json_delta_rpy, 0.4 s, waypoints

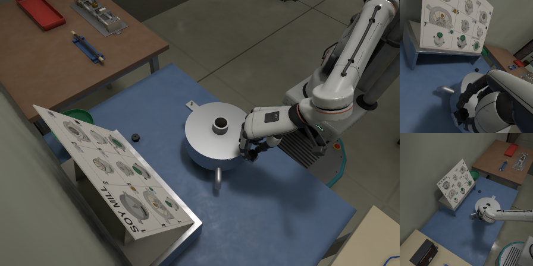R 614 74 163, 0 0 -100, 64 -77 0, 0, tips 4 52 176, 39 82 178, 10 63 99, -14 58 88, -31 58 79. Base. Camera 1032 284 888, -37 -42 -83, -78 62 4

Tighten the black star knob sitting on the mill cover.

{"arm": {"position": {"x": -0.5, "y": -0.1, "z": -0.2}, "rotation": {"roll": 0.0, "pitch": 0.1, "yaw": 0.0}, "thumb": {"thumb_x": 16.2, "thumb_y": 8.0, "thumb_z": -3.0}, "index": {"index_x": -9.9, "index_y": -10.4, "index_z": -5.1}, "middle": {"middle_x": 0.0, "middle_y": -0.1, "middle_z": -0.8}, "ring": {"ring_x": -0.1, "ring_y": 0.0, "ring_z": 0.2}, "little": {"little_x": 0.4, "little_y": 0.0, "little_z": 0.0}}}
